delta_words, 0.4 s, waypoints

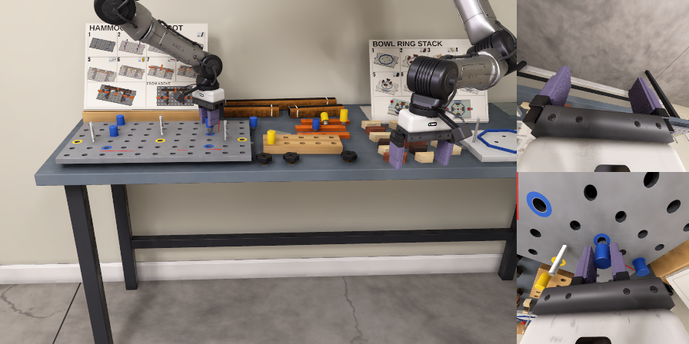R -151 513 1432, 0 100 0, -73 0 68, 24. L 335 414 918, 0 100 0, -98 0 -20, 94. Base. Camera 593, 0 44 90, 100 0 0

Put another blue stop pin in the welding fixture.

R down 3 near 2 tipaway 0 close 24 L right 0 B500500500
